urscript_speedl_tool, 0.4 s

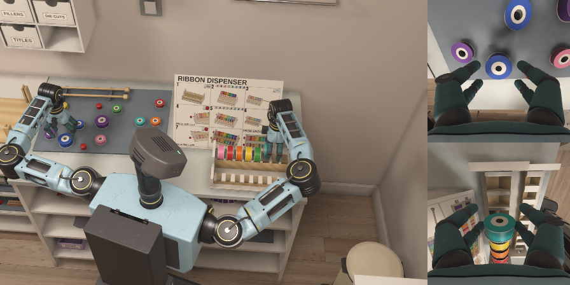R 257 1422 1141, 0 100 0, -7 0 -100, 66, tips 19 -41 131, 19 41 131, -19 36 132, -19 -33 132. L -564 1477 1255, 0 100 0, 100 0 -7, 59, tips 19 37 131, 19 -37 131, -19 -37 131, -19 37 131. Base. Camera 1544, 2 77 64, 100 -2 0

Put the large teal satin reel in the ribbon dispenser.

speedl(in_tool([0.001, -0.001, 0.058, 0.00, 0.00, 0.00]), a=5) # right
rq_move(103) # right
set_thumb([0.000, 0.000, 0.000]) # right
set_index([0.000, 0.000, 0.000]) # right
set_middle([0.000, 0.000, 0.000]) # right
set_ring([0.000, 0.000, 0.000]) # right
speedl(in_tool([-0.003, 0.000, 0.070, 0.00, 0.00, 0.00]), a=5) # left
rq_move(121) # left
set_thumb([0.000, 0.000, 0.000]) # left
set_index([0.000, 0.000, 0.000]) # left
set_middle([0.000, 0.000, 0.000]) # left
set_ring([0.000, 0.000, 0.000]) # left
set_base([0.000, 0.000, 0.000])
